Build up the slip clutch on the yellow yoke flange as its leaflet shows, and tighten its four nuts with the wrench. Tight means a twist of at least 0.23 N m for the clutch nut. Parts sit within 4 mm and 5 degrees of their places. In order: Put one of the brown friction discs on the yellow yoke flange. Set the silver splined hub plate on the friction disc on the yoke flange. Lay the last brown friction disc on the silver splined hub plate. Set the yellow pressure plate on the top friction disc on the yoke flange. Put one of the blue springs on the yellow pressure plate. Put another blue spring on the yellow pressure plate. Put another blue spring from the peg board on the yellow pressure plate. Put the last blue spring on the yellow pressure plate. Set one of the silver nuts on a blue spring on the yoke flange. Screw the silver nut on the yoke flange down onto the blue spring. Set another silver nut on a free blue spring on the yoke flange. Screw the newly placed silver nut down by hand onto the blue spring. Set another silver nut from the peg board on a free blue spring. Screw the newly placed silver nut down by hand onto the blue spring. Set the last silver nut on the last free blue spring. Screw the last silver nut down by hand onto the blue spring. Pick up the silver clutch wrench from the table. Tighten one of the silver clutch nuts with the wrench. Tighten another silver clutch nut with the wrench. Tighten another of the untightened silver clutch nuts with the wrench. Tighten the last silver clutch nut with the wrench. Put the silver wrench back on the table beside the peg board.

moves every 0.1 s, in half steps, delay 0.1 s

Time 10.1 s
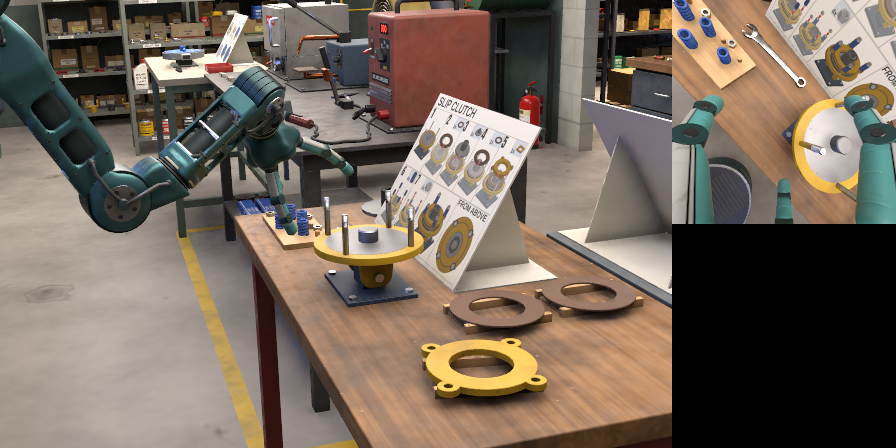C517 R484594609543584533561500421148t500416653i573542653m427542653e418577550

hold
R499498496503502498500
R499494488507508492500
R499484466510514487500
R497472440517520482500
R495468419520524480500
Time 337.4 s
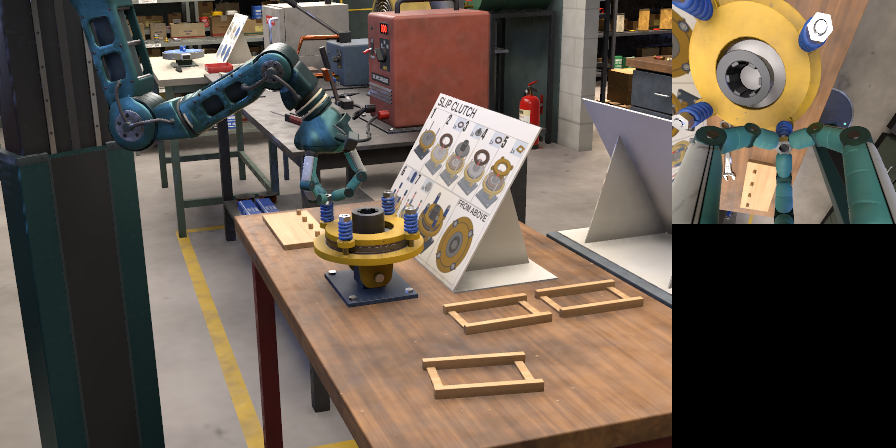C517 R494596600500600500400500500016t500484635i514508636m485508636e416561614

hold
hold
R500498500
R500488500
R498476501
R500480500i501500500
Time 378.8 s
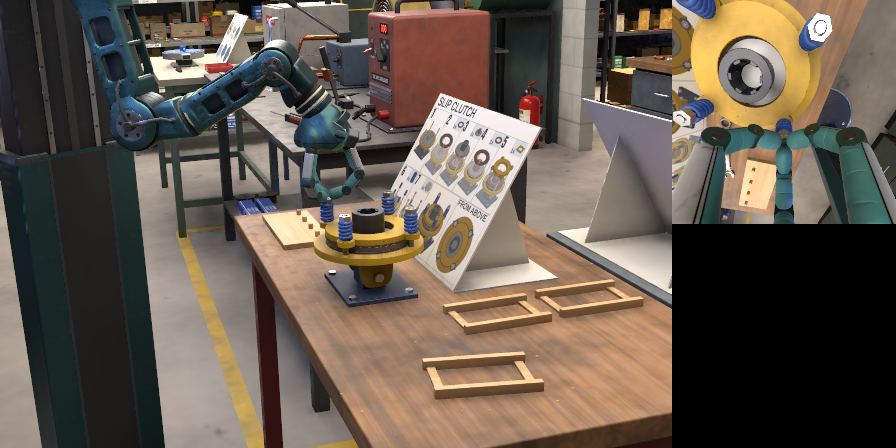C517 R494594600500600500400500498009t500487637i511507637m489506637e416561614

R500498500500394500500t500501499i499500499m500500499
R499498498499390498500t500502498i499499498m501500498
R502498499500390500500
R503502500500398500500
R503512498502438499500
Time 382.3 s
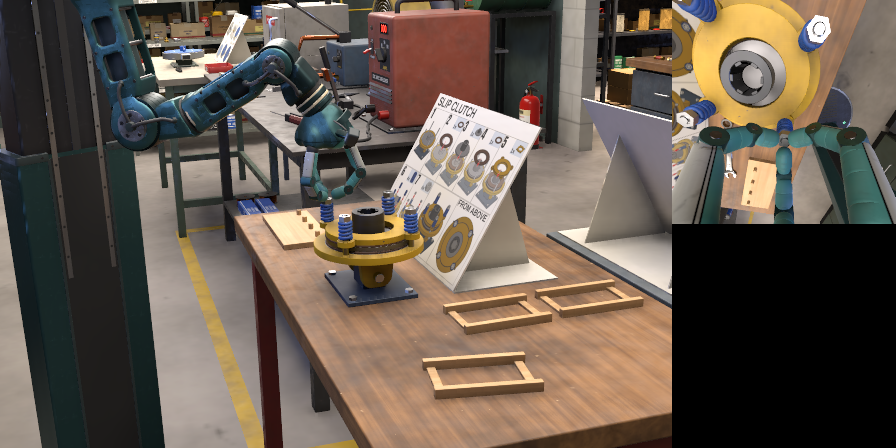C517 R494594600500600500400500501013t500485638i512507638m488507638e416560614

hold
hold
R500500500500456500500
R500500500500412500500
R502500499500394500500
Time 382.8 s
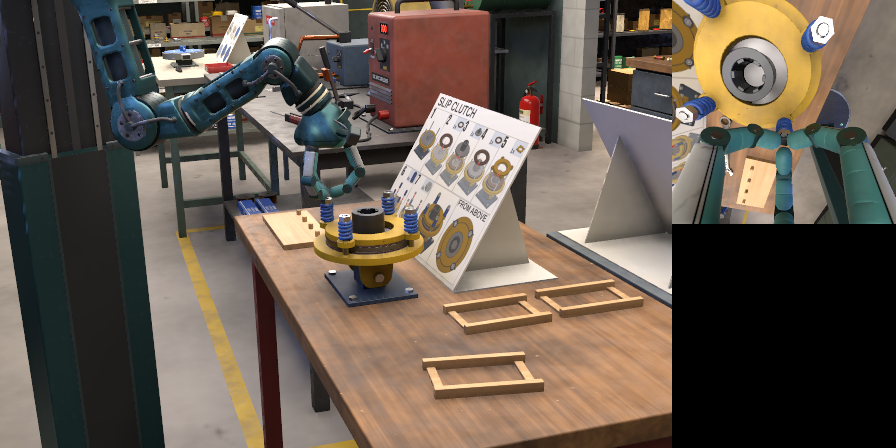C517 R493594600500600500401500488010t500487637i511507636m489507636e417560613

R502500499500392500500
R502500499500392500500
R502502499500400500500
R502512499503438500500
R500522500503484500500
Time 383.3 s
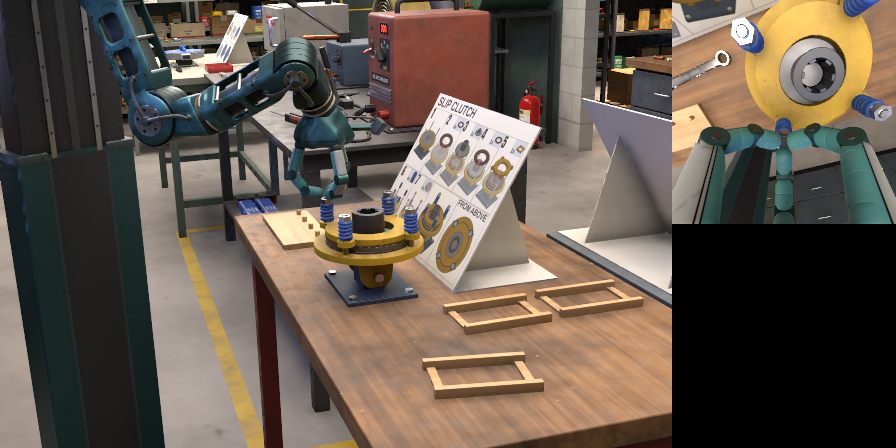C517 R494594600500600499455499411010t500487637i511507636m489507636e427557607

R497518500500536500500
R497518500500574503500
R500516500500590503500m499500502
R500514500501586502500t500498503i501501503m499501503
R500502500500554500500t500497504
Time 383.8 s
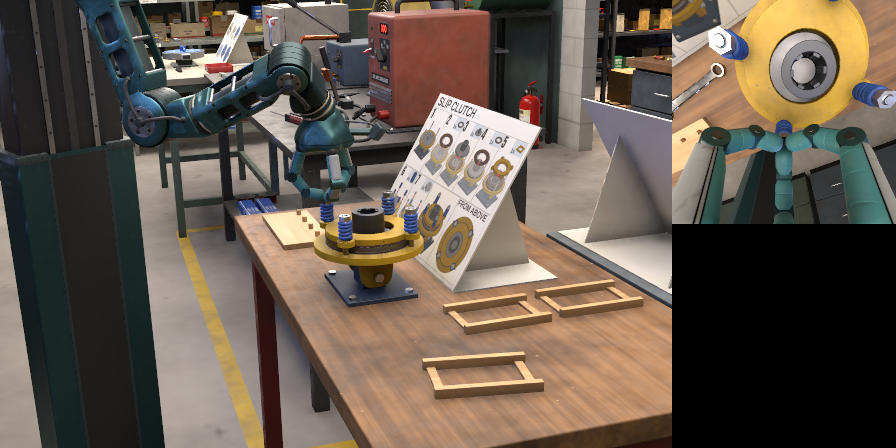C517 R494595600500600500428500431006t500489634i510506634m490506634e423559609

R500492500498522501500i502501504m498501504
R500492500t500497503i502501503
Ri501501501m499500501
R500498500t500501499i500500499m500500499
R500498500
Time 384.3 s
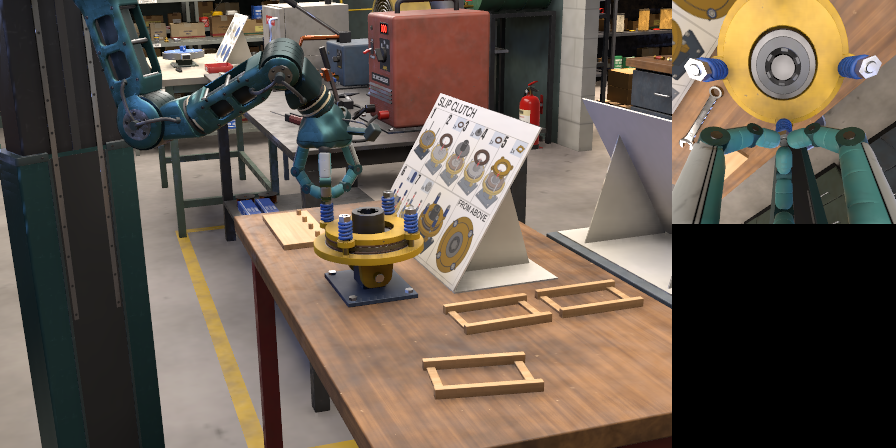C517 R494594600500600500413500450011t500486638i512507638m488507638e420560611

hold
hold
hold
R500494500t500495500i504503500m496502500
R502484499499498498500t500489500i509505500m491505500
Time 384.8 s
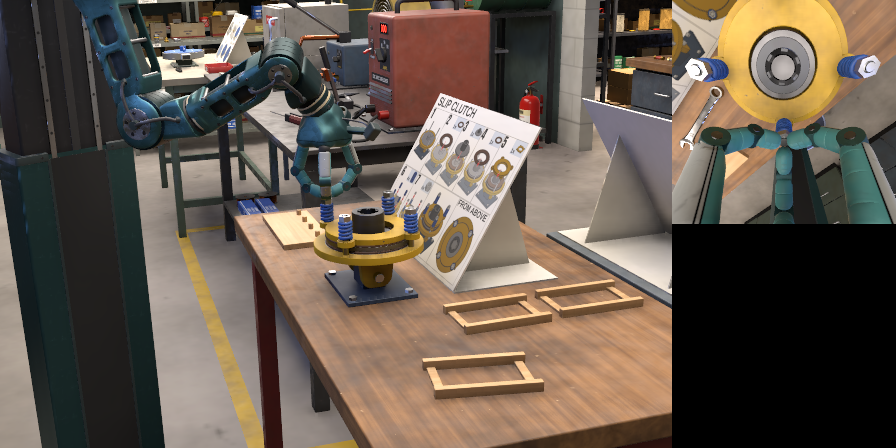C517 R494594600500600500413500451010t500487637i511507637m489507637e420559611

R507468492491490494500t500485500i513508500m487508500
R515458486480480490500t500485501i513507500m487508500
R517466482468466491500
R517478482462456493500
R520484483458452494500t500499500
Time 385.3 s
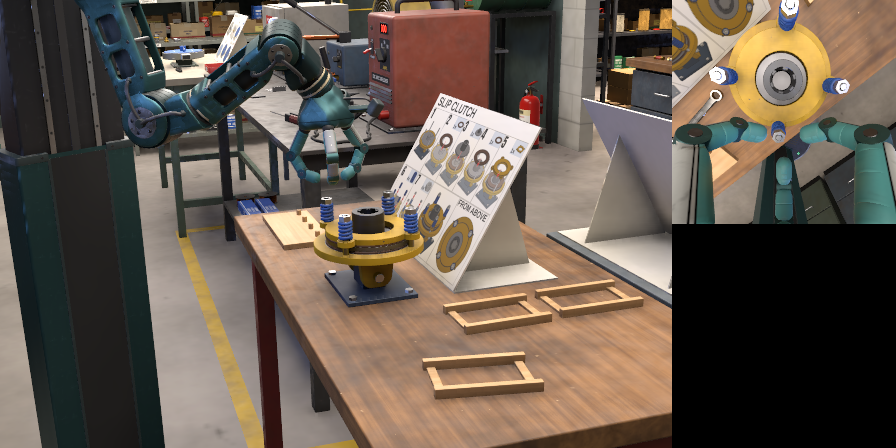C517 R496586597507599486422496438044t500469638i526515637m474515637e423559611

R520486487458450494500t500500499
R521488492459448495500
R524490495462448496500
R528490501463448497500
R529490506463448497500
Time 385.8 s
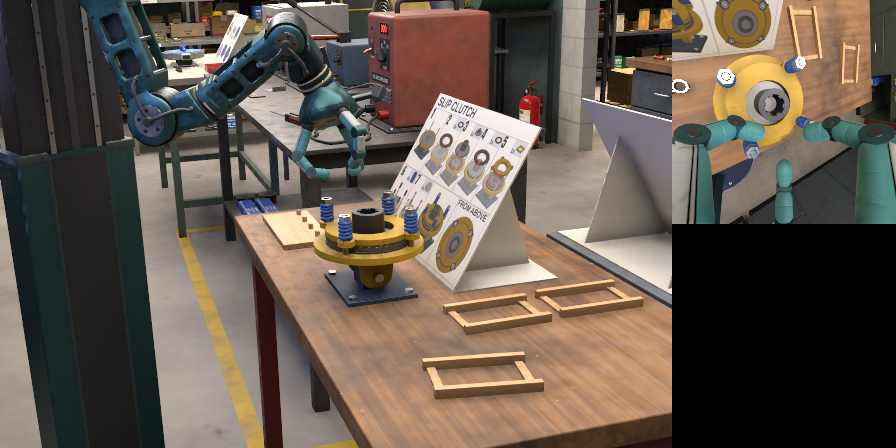C517 R503582593525587457457471415047t500468637i527516637m472516637e424559613

R531490512463448497500
R532490519463446497500
R532490523466446498500
R530492527466446498500
R531492532467446499500
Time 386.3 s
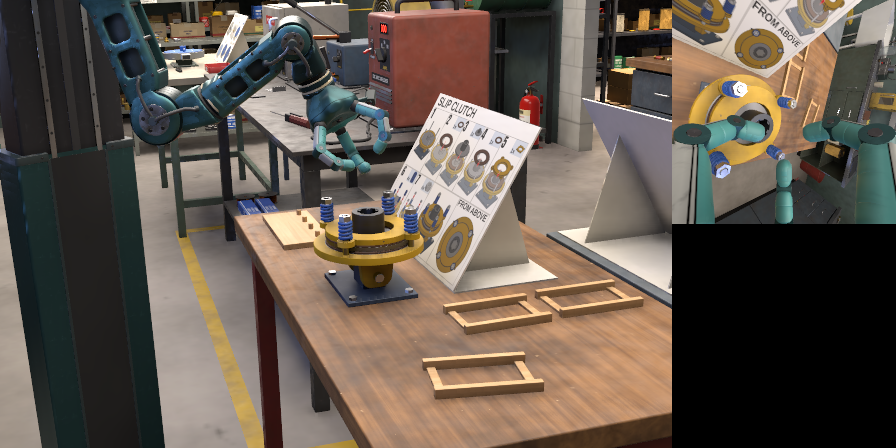C517 R512579597551570449499442419047t500468637i527516637m472516637e424559616

R532494536467446499500
R530496540467446499500
R526500545468446501500
R525502546468446501500
R523502548468446501500
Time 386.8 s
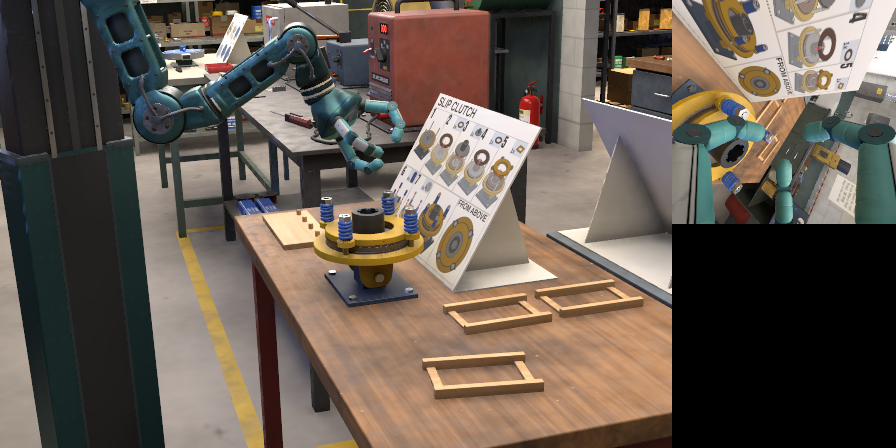C517 R521577607574556463534420450047t500468637i527516637m472516637e424559618

R519504553468446501500
R516508555470446503500
R513510555470446503500
R511512554468446504500
R506516555468446504500
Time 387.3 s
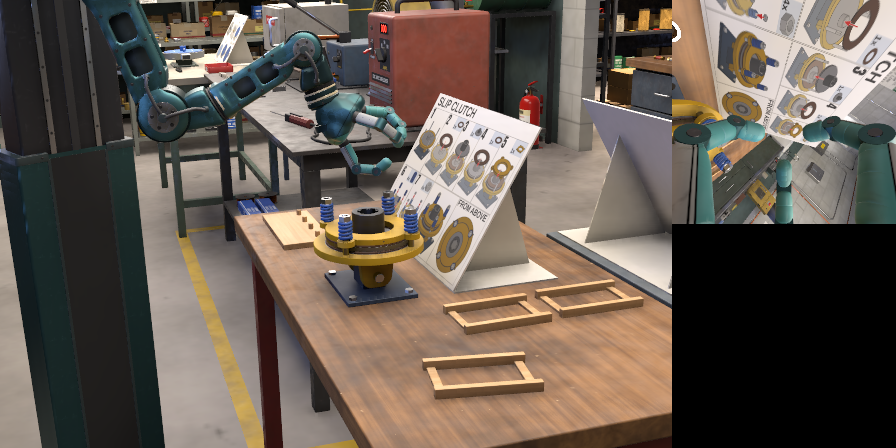C517 R527579622586550489550413497047t500468637i527516637m472516637e425558620

R503520555468446504500
R499522553469448506500
R497522552468448507500
R494524549468446507500
R492528546468446507500
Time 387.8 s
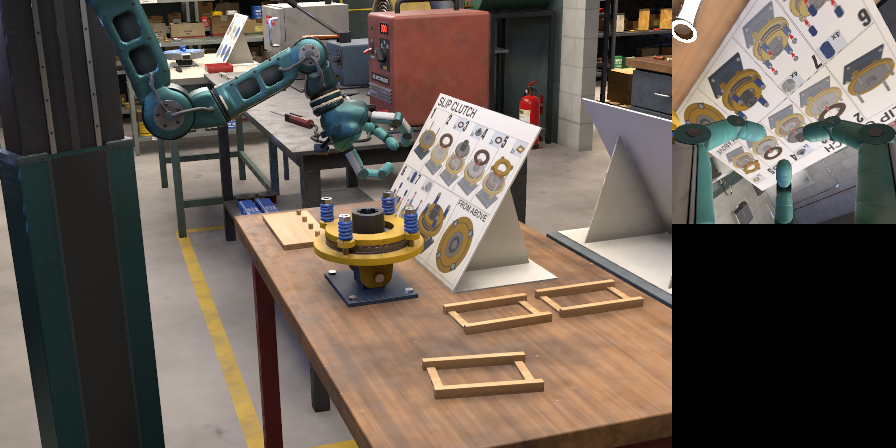C517 R527584638582555516543423547047t500468637i527516637m472516637e426558623

R488530544468446507500
R487532540466448508500
R483534535466448508500
R483534530466448508500
R482534526464448509500
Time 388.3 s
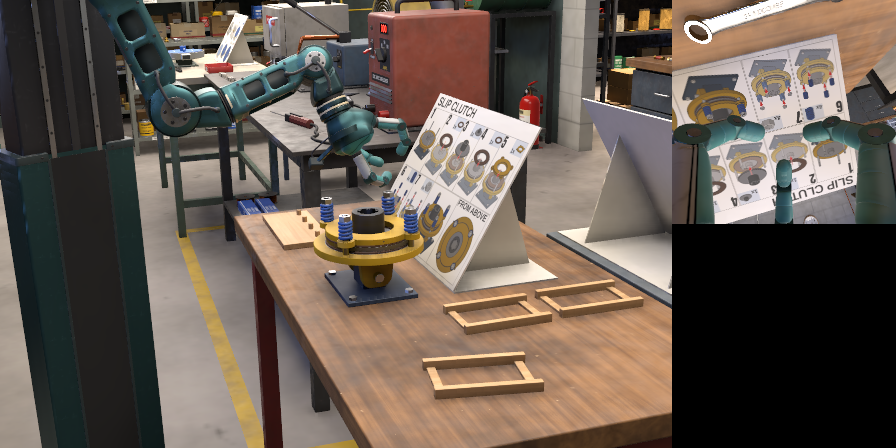C517 R524593649564569534514446583047t500468637i527516637m472516637e427557626

R482536523463446510500
R482538519463448510500
R481538512463448510500
R483536508463448510500
R484536502463450510500
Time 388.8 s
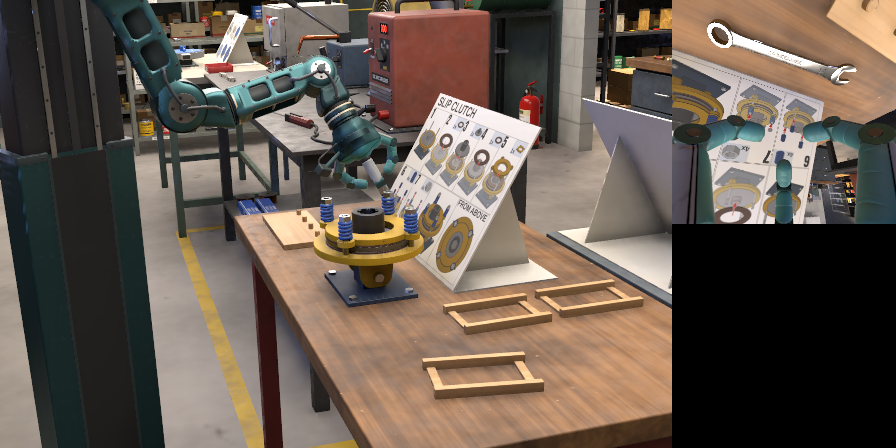C517 R518604655539586533472477593047t500468637i527516637m472516637e430556629

R484538499462450513500
R485540496462450513500
R484542492464452515500
R483546490466456515500
R486538491477470512500
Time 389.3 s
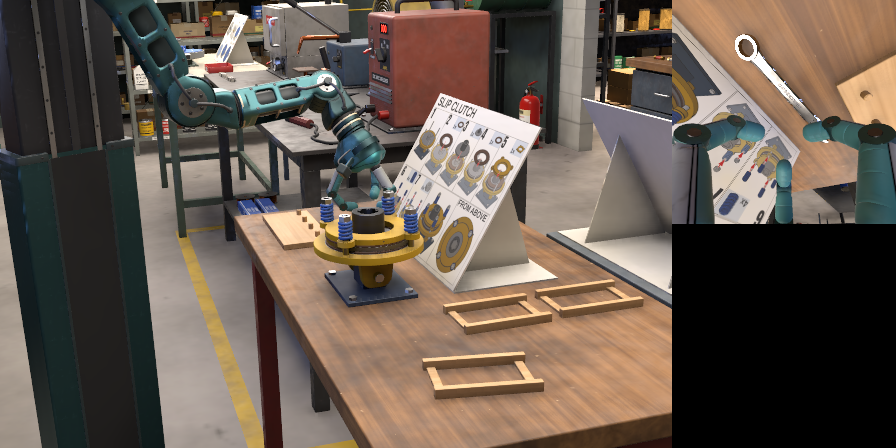C517 R513615654515598513432501573047t500468637i527516637m472516637e433554632

R487528492486486508500
R491516494495494504500
R496506498
R499500498500500500500
R500500500
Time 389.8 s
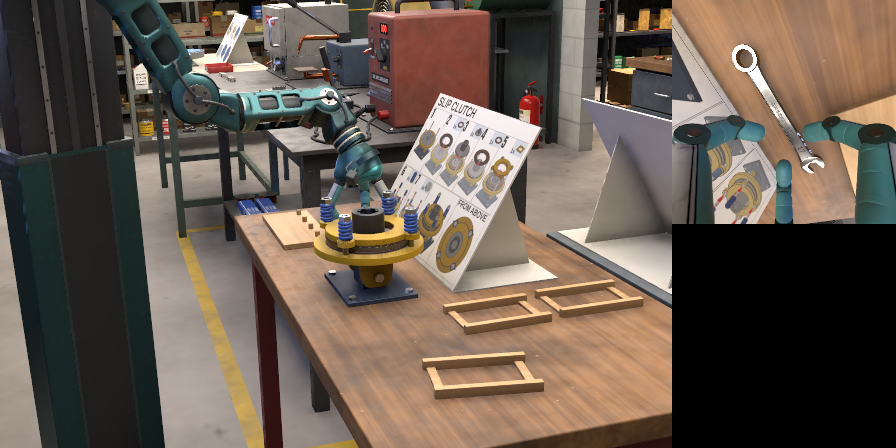C517 R510622652507600503421504562047t500468637i527516637m472516637e434554633

hold
hold
hold
R499514498
R497530500
R497532500501502502500
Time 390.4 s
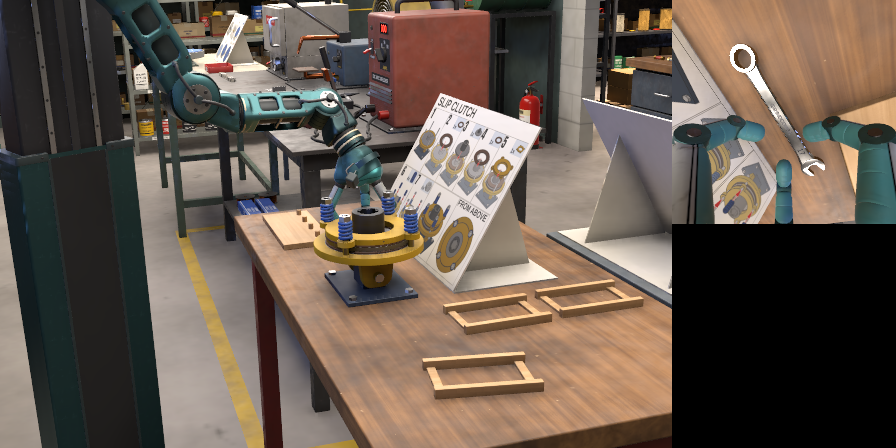C517 R510624652507600502422504562047t500468637i527516637m472516637e434553633

R500526500
R500522500
R500520500
R500516500
R500510500
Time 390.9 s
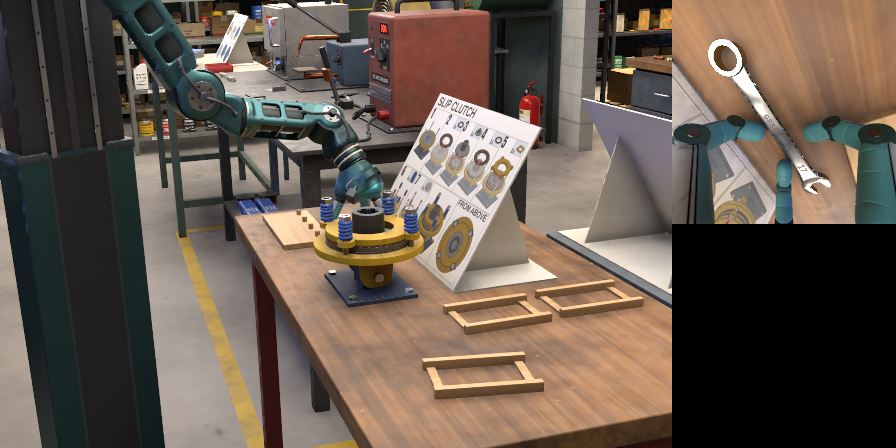C517 R510631652506600503422503563047t500468637i527516637m472516637e436552634

hold
hold
Rt500502500i498499501m503498500
Rt500504500i496498501m505497500
hold
Rt500505499i496498500m505497499
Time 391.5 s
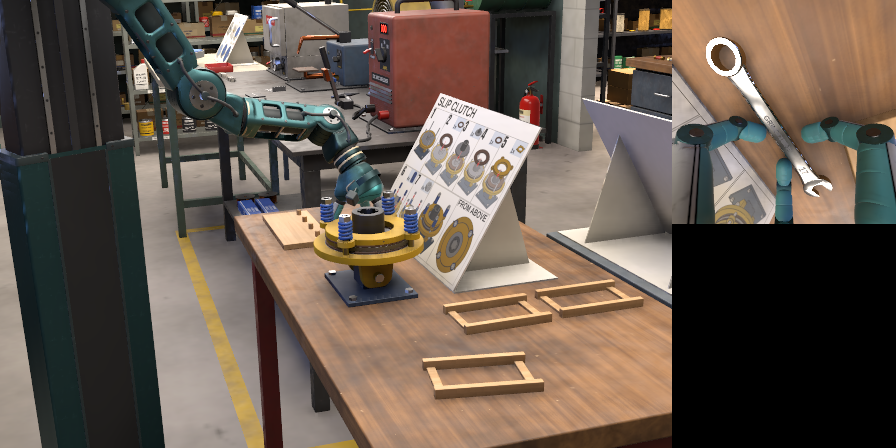C517 R510631652506600503422503563042t500470637i525514636m475514637e437552635

Rt500505500i496498500m505497500
Rt500505500i496498500
Ri496498500m504498500
Rt500503500i496498501m505497500
Rt500503500i496498501
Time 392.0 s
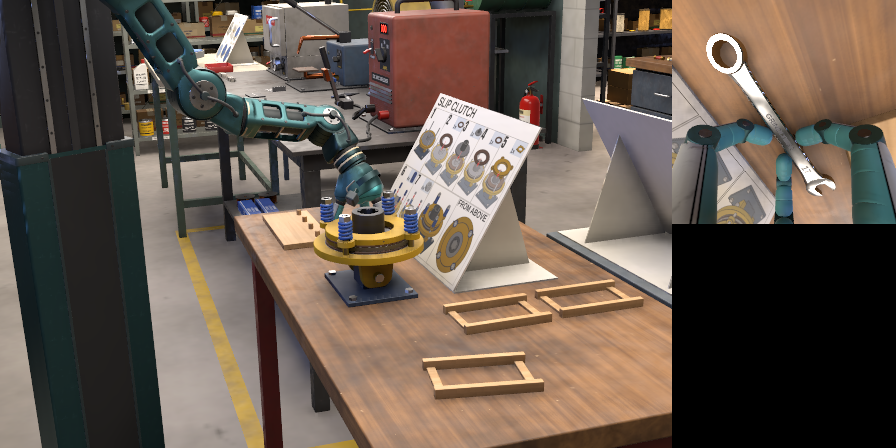C517 R510631652506600503422503563029t500477637i520511636m481511637e437552635

Rt500504500i496498501m505497500
Rt500504500i501500500m505497500
Rt500504499m505497499
Rt500504499m506497499
Rt500504500m506497499
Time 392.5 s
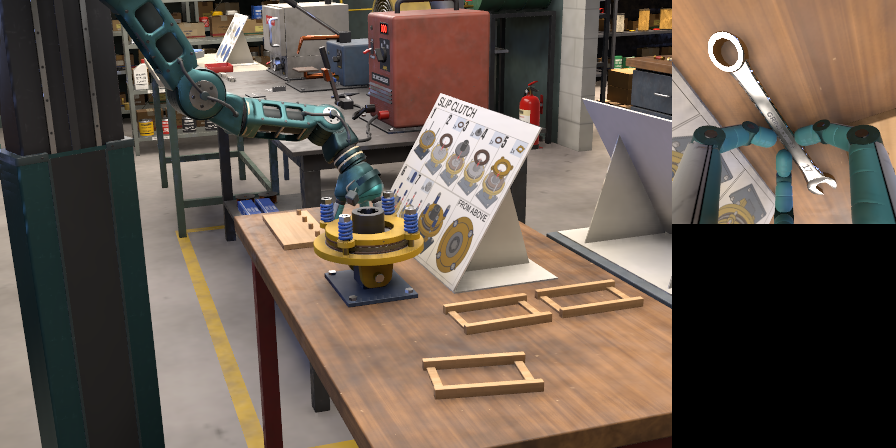C517 R510631652506600503422503563021t500482637i519511637m485508637e437552635

Rt500504500
Rt500504500m505497499
Rt500504500m506497499
Rt500504500i499500500
Rt500504500m506497499
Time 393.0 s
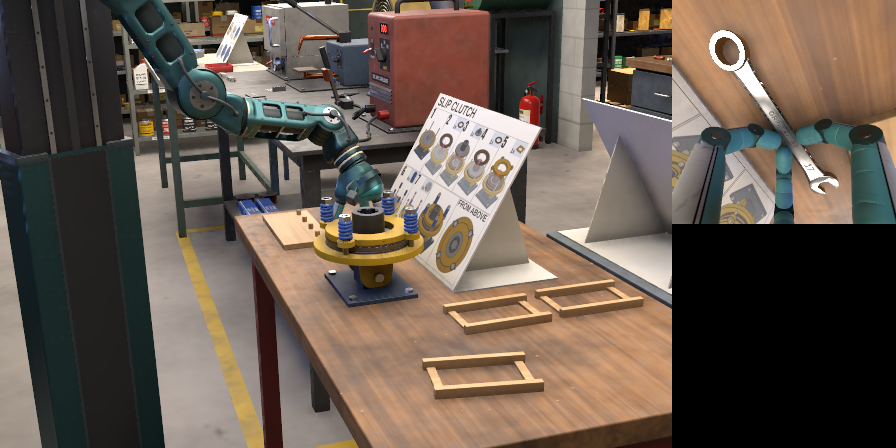C517 R510631652506600503422503563016t500488637i521512637m490506638e437552635

Rt500505500m506497499
Rt500505500
Rt500505499i499499499
Rt500501498i496498498m504498497
Rt500502497i493496496m506497495
hold
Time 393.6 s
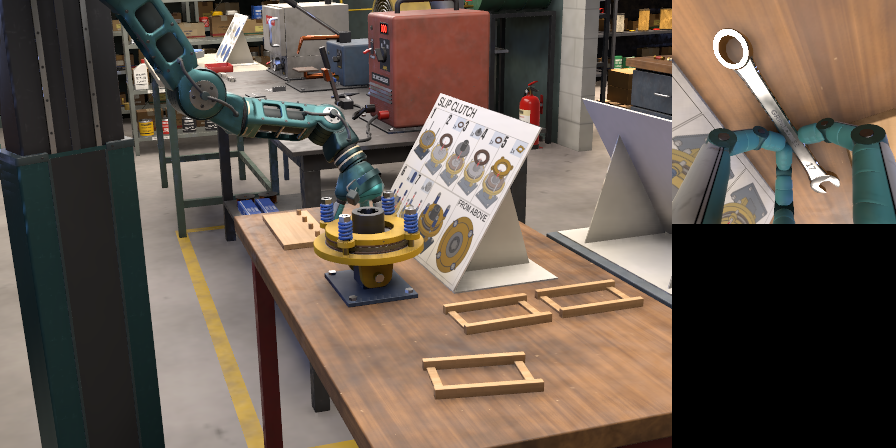C517 R510631652506600503422503563011t500492637i522513637m493504638e437552635

hold
R498496497
R498486497
R500474500
R500466500i494497497
R500472500
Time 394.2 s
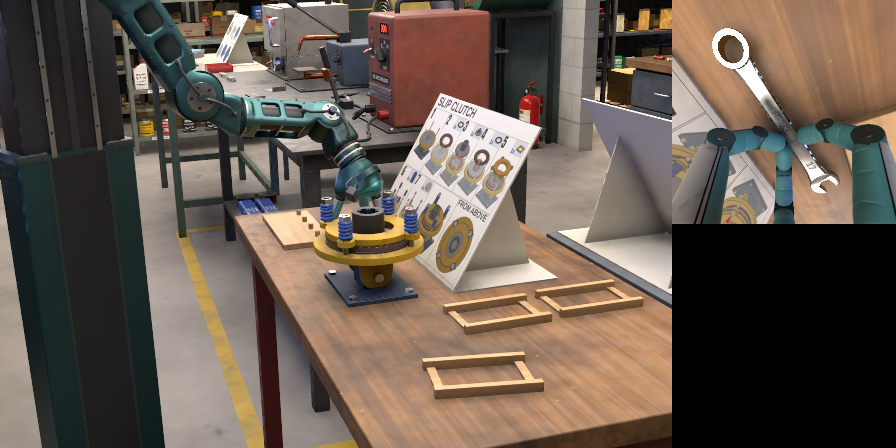C517 R510628652506600503422503563011t500492636i522513637m494504637e435553634

R500482500
R500492500
hold
R500498500
hold
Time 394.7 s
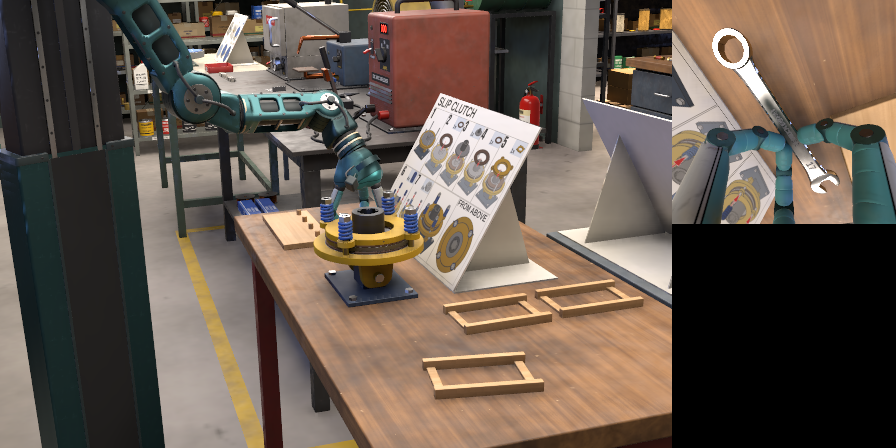C517 R510624652506600503422503563011t500492636i522513637m494504637e434553633

hold
hold
R500484500499502498500
R498464497499504498500
R496434488502508496500
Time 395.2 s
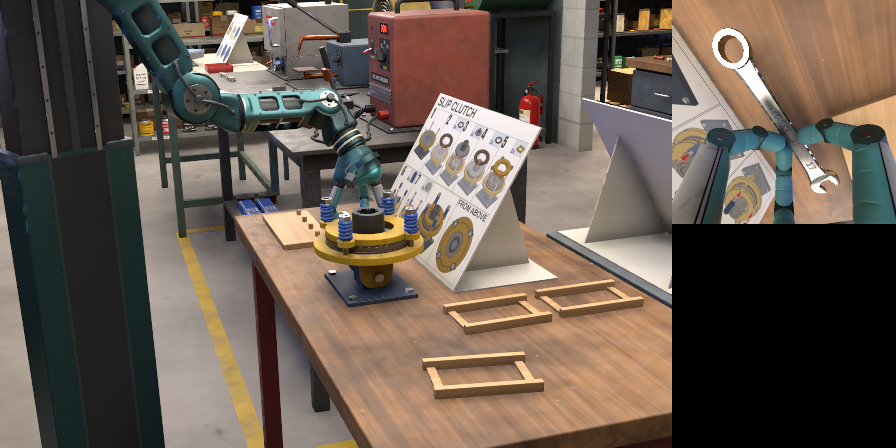C517 R510621652507600502423504563011t500492636i522513637m494504637e434553633

R493412478502514493500
R490404463503518490500
R486406448503522490500
R483412433503524490500
R481420424502526489500
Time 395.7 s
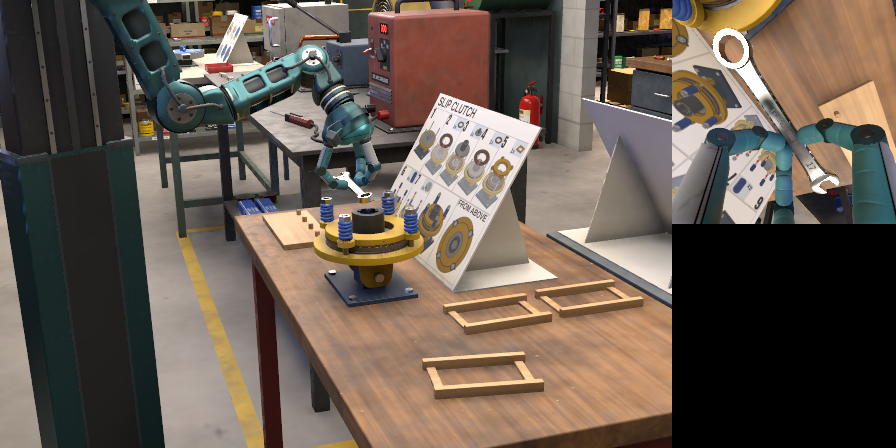C517 R507598643516599503434508575011t500492636i522513637m494504637e428557629

R478432414502528489500
R476440408500528490500
R474446402498528491500
R475454399497530492500
R475462396496532495500
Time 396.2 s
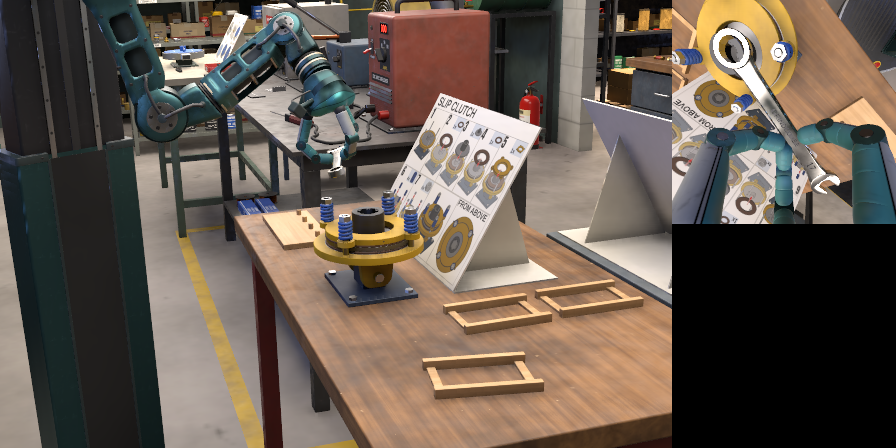C517 R501581618526597499456513589011t500492636i522513637m494504637e422559623

R476470394496530498500
R474476392495530504500
R474482392495532506500
R476490391496532508500
R476498391497532510500
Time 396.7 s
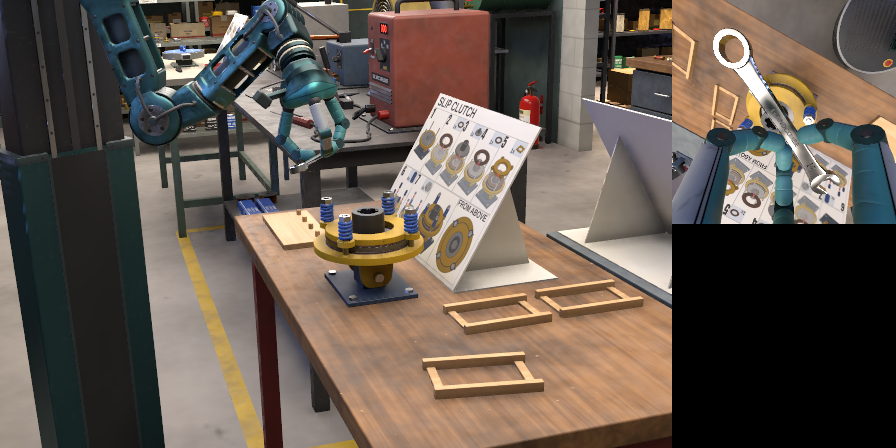C517 R494574589523597489484515597011t500492636i522513637m494504637e423559617

R476504394498534514500i493496497m505497496
R476512398500534517500t500503497i493496496m506497495
R479522401502532519500t500503498
R481534407502532519500
R485550424503532518500
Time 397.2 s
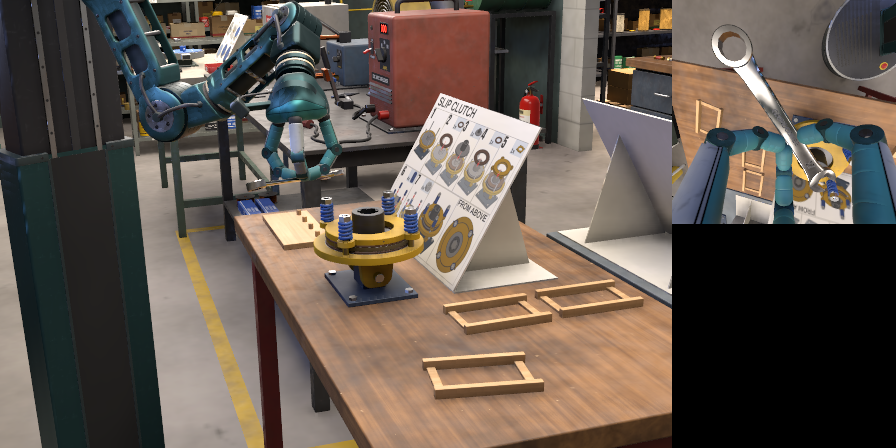C517 R486578561505599486512514598010t500492635i522513637m494503636e431556607

R490558440503528518500
R494552465502520513500i493496496
R496536485500512507500
R499518498
R498506501
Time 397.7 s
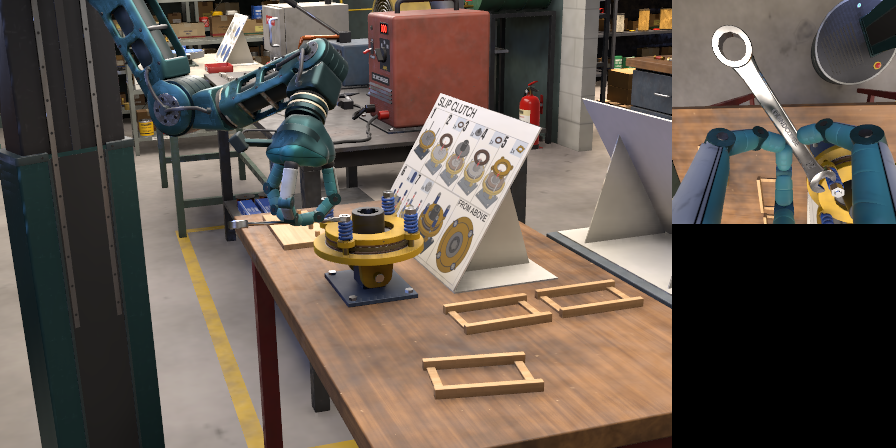C517 R484591550490599489529513595010t500492635i522513637m494503636e436552600

hold
R500500500
hold
hold
hold
hold
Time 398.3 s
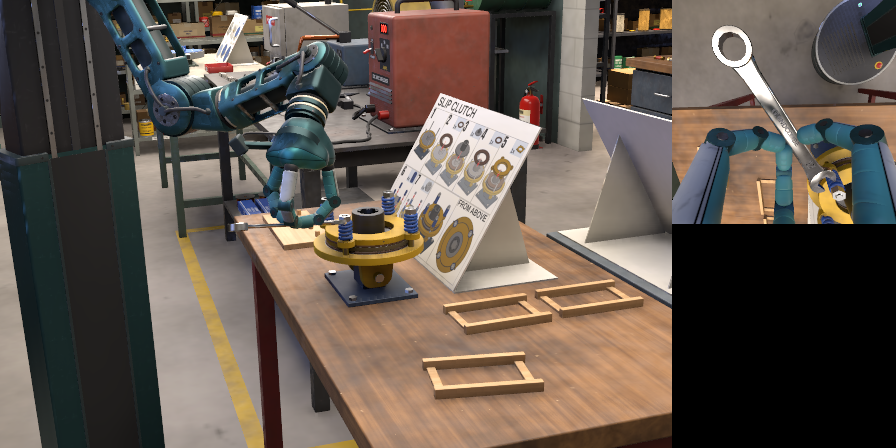C517 R484591550491599489529514595010t500492635i522513637m494503636e436552601

R502500503509502506500
R505502504517502512500
R508502501521502514500
R507504502521502514500
R506502505
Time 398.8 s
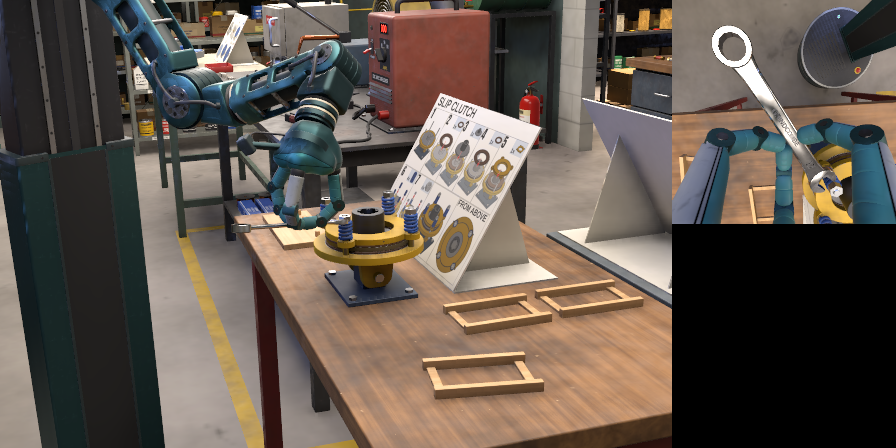C517 R485592551482598501530504595010t500492635i522513637m494503636e441549597

R508498507504498502500
R509498506501494502500
R508498501500490500500
R512500499500490500500
R513500498500490500500
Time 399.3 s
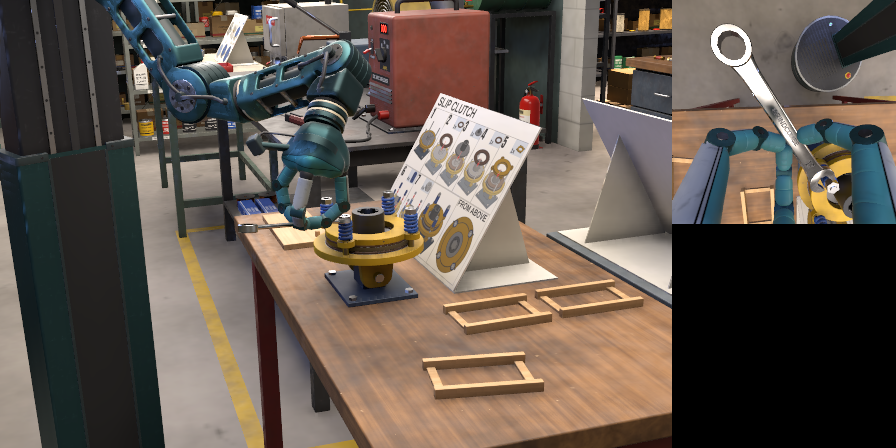C517 R486592551480598504525502597010t500492635i521512637m494503636e444546595

R513498498500490500500
R512498496499488498500
R511498494499488498500
R510500497500488500500
R510500497500488500500
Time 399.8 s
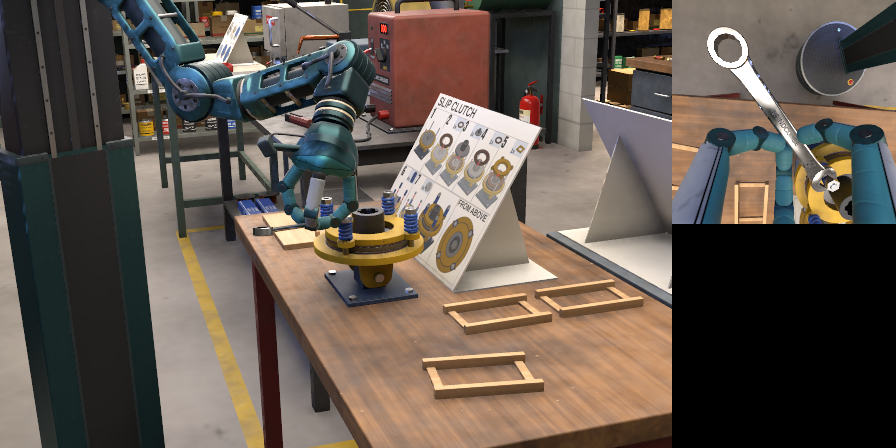C517 R490592550479598501515502599010t500492635i522512637m494503636e445546596

R513500498500486500500
R512498499500486500500
R513498500500486500500
R511500502499486498500
R512500503499486498500
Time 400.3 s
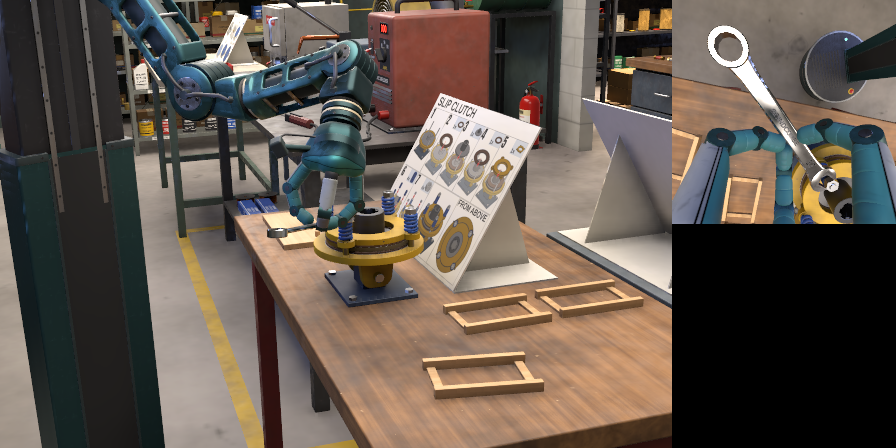C517 R493592549479598498502502600010t500492635i522512637m494503636e446546596

hold
hold
R502500503502498499500
hold
R500500503500500500500
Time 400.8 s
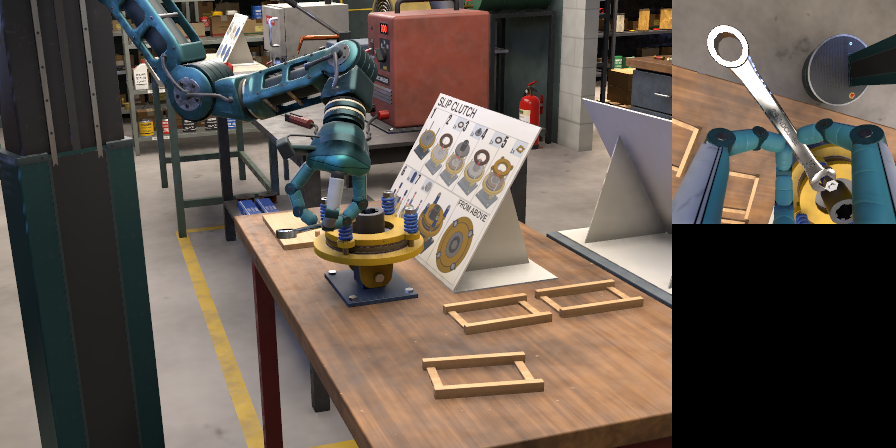C517 R494592549480598497496502600010t500492635i522512637m494503636e446546596

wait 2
R502500503504500505500
R504502505507500510500
R503500508
R502500513
R502500516
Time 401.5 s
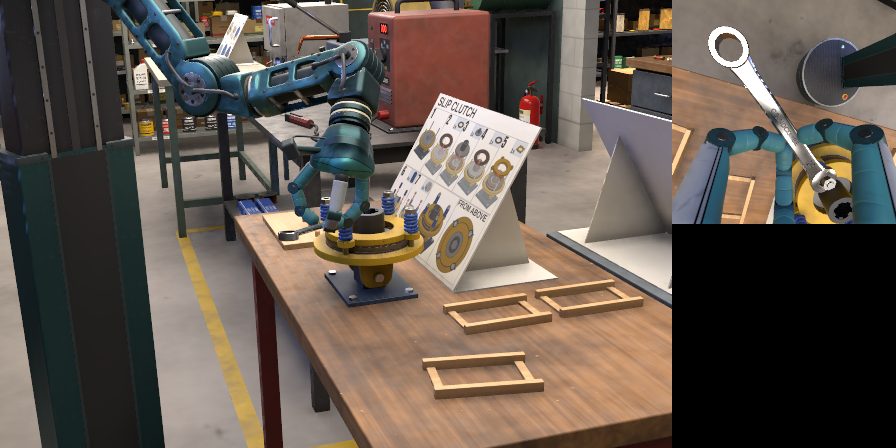C517 R494592550475597500496498600010t500492635i522512637m494503636e448544595

R499500516500502500500
R490500513500514500500
R482500509500528500500
R478500511501532502500
R478500514501534502500
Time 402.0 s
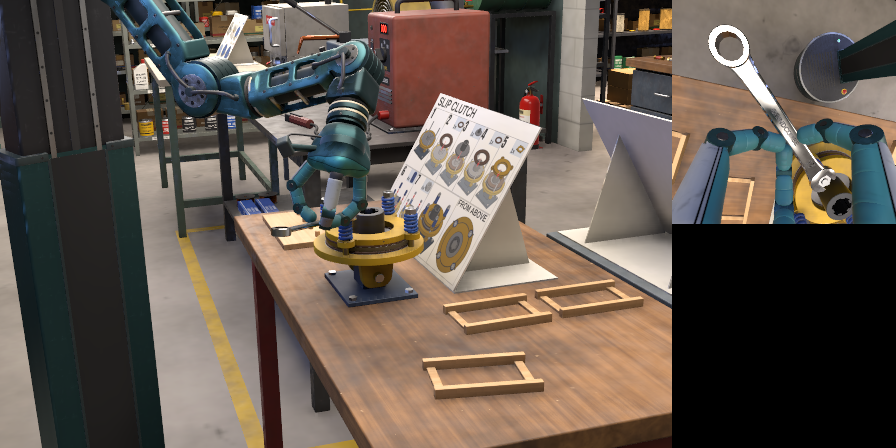C517 R493593553476597503506499600010t500492635i522512637m494503636e448545596

R478500514500534500500
R479500516500532500500
R480500517500532500500
R482500516500530500500
R487500512501518502500
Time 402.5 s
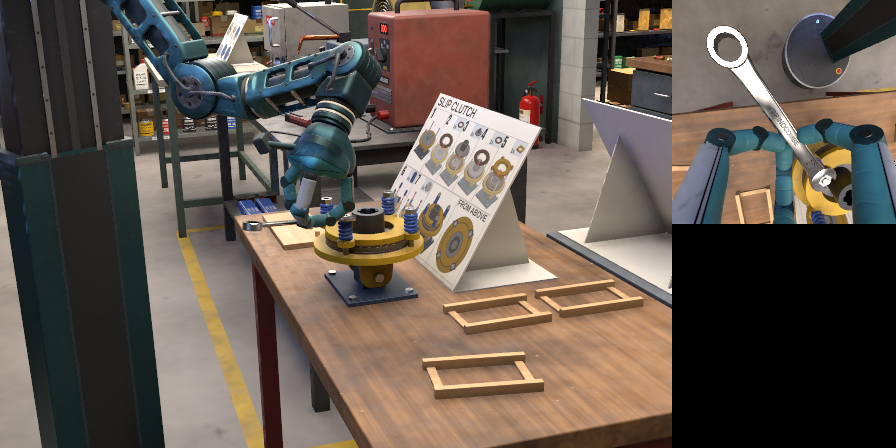C517 R487593557478597510536499593010t500492635i522512637m494503636e447545596

hold
R498500504501502502500
R498500504
hold
hold
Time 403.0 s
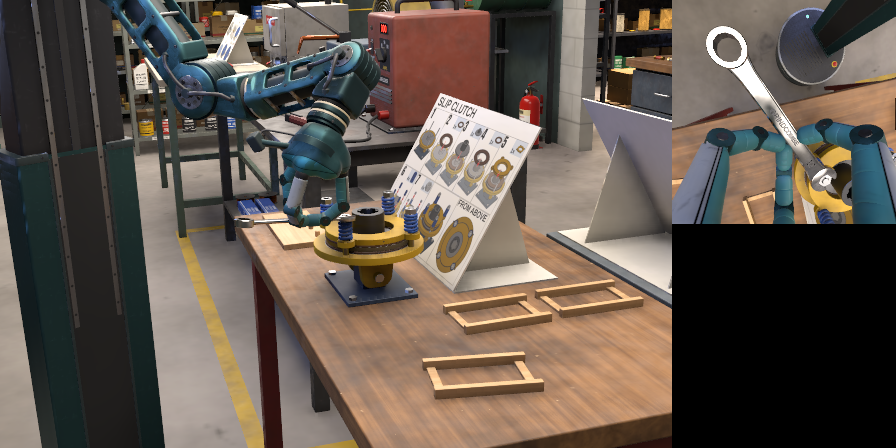C517 R486593558478597512543498590010t500492635i521512637m494503636e447545595

R501500502500494500500
R504500499500490500500
R503500498500492500500
hold
R498498494
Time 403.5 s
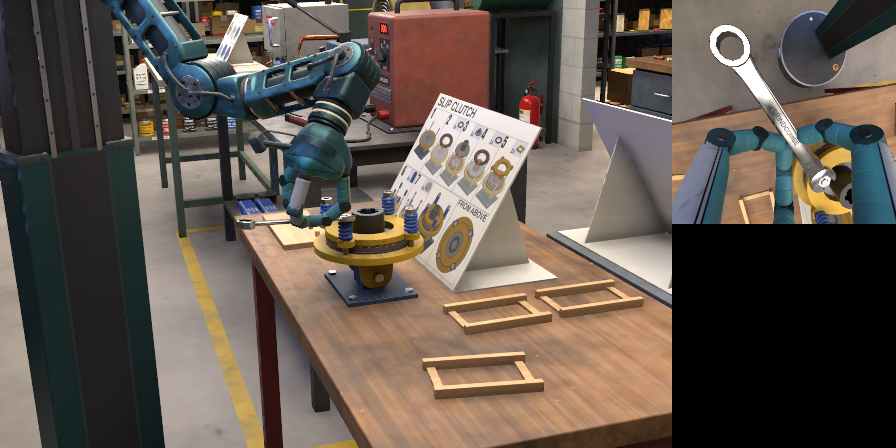C517 R486593558478597511539498592010t500492635i521512637m494503636e447545595

R494496489
R493496490
hold
hold
hold
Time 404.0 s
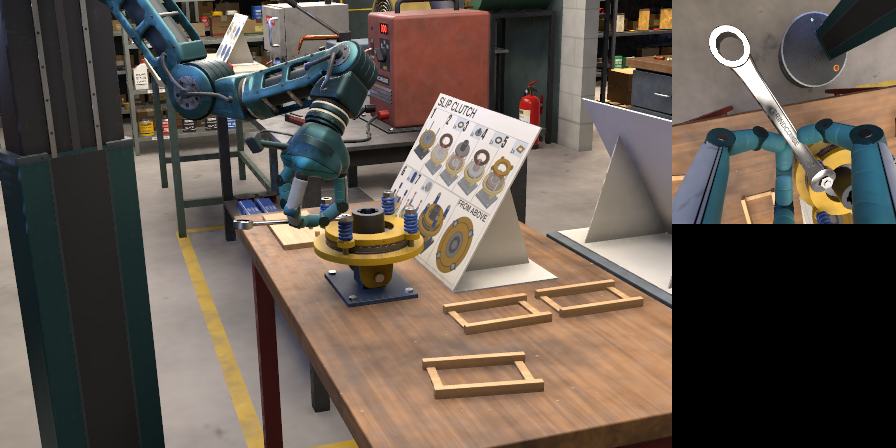C517 R485592556478597511539498592010t500492635i521512637m494503636e446545595

hold
R492500489
R486500478
R482498473
R486498475500498500500
R503498480497486500500
